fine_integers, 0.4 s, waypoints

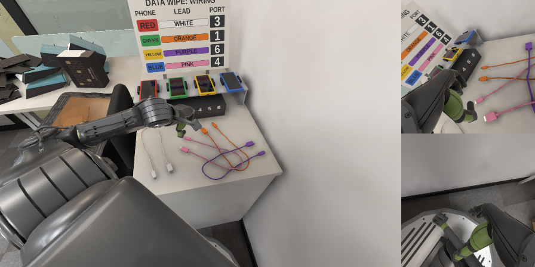R 43 -219 411, 13 57 -81, 9 -82 -57, 96, tips 15 -12 123, 21 106 124, 4 106 125, -13 107 122, -28 104 102. L 384 336 968, 11 3 -99, -96 -24 -11, 23, tips 17 -20 106, 17 -73 107, 6 -44 75, -10 -40 66, -21 -39 60. Base. Head 37 50. Camera 81 48 1433, 52 38 -77, 60 -80 0
4266,-21876,41124,-25240,-643,-1969,9600,1496,-1207,12305,2111,10569,12423,396,10635,12531,-1254,10673,12161,-2814,10439,10221,38405,33629,96839,-23986,18771,-1000,2331,1660,-2028,10615,1679,-7347,10746,585,-4370,7457,-1018,-3986,6617,-2122,-3885,5998,0,0,0,6386,8734

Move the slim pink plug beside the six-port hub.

4265,-21876,41124,-25232,-642,-1972,9600,1492,-1200,12307,2112,10562,12425,393,10631,12533,-1256,10666,12164,-2815,10434,10224,39674,34965,90074,-24767,19381,25,2317,1653,-2012,10614,1681,-7352,10742,583,-4370,7466,-1044,-3993,6594,-2093,-3883,6012,-19,9,-1,6382,8733
